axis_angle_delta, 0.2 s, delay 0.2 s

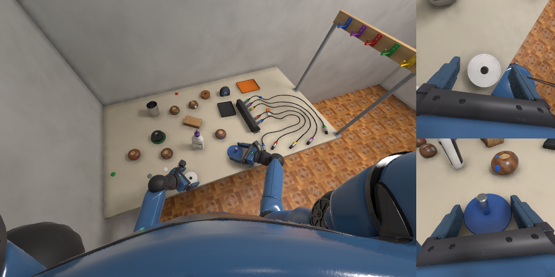R 489 -209 19, 55 71 -45, 79 -61 0, 92. L 356 58 51, 35 -46 -82, -79 -61 0, 94. Base. Camera 98 -7 831, 52 -6 -85, -11 -99 0

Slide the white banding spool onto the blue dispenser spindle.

right position: -0.1 0.0 0.0; rotation: -0.87 0.06 0.48 0.1; gripper: 7.8
left position: 0.4 -0.4 -2.5; rotation: -0.48 -0.88 -0.05 0.1
